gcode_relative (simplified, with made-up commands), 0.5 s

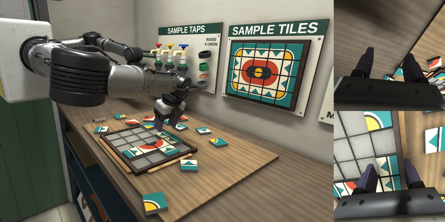R 305 -515 69, 6 32 -95, 98 -17 0, 54. L 461 -133 124, 0 0 -100, 0 -100 0, 60. Base. Camera -188 -984 352, 69 65 -32, 69 -72 2

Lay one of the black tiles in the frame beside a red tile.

T1 G91 G1 X26.2 Y15.0 Z49.9 A-16.1 B2.8 C-0.4 S59.9
